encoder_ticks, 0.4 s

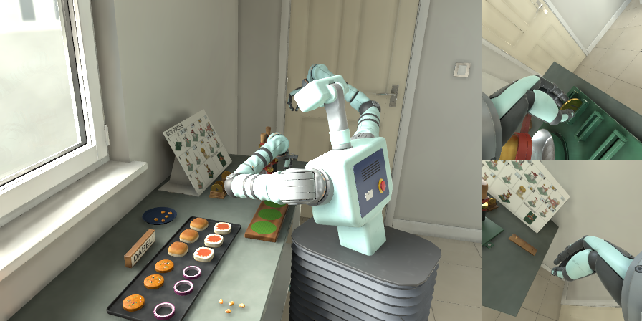R joints 88 97 -38 88 131 -99 35, 554 -414 1089, 0 1 -100, 96 26 0, 5, tips 12 31 105, 18 48 105, 3 48 105. L joints 87 11 -54 95 81 -85 43, 438 -197 858, 1 -6 -100, -29 96 -6, 17, tips 13 -25 104, 18 -54 105, 3 -54 105. Torso joints 129. Base. Camera -438 1160 1531, 60 -71 -36, -76 -65 1
3051,3146,1613,3045,3540,917,2443,5,12,31,105,18,48,105,3,48,105,3036,2177,1429,3128,2971,1076,2542,17,13,-25,104,18,-54,105,3,-54,105,129,0,0,2048

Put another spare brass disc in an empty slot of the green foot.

3051,3146,1613,3046,3540,918,2443,5,12,30,105,18,48,106,3,49,105,3056,2180,1437,3131,2993,1063,2555,18,13,-23,104,18,-54,105,3,-55,106,129,0,0,2048
